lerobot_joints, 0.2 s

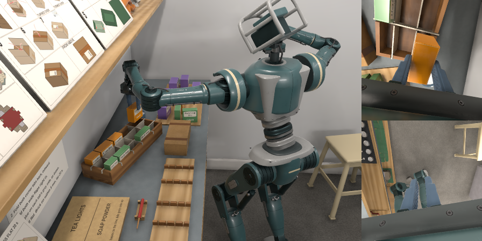R joints 99 64 -74 119 -75 109 73, 369 -274 250, 1 -1 -100, -27 -96 1, 15. L joints 94 82 -88 88 -90 96 -44, 413 525 160, 1 0 -100, 76 65 1, 39. Torso joints 332. Base. Camera -1084 934 943, 80 -35 -49, -42 -91 -3
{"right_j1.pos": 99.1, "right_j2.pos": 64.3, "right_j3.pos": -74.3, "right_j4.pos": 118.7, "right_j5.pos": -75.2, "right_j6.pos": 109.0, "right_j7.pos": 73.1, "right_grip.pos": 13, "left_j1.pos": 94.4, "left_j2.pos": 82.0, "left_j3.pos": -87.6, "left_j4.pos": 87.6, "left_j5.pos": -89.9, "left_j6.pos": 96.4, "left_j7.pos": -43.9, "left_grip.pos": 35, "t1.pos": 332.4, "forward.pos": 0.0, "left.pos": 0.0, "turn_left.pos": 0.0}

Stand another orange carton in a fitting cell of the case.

{"right_j1.pos": 99.1, "right_j2.pos": 64.3, "right_j3.pos": -74.3, "right_j4.pos": 118.7, "right_j5.pos": -75.2, "right_j6.pos": 109.0, "right_j7.pos": 73.1, "right_grip.pos": 13, "left_j1.pos": 93.3, "left_j2.pos": 82.2, "left_j3.pos": -88.0, "left_j4.pos": 87.4, "left_j5.pos": -89.8, "left_j6.pos": 94.9, "left_j7.pos": -44.1, "left_grip.pos": 27, "t1.pos": 332.5, "forward.pos": 0.0, "left.pos": 0.0, "turn_left.pos": 0.0}
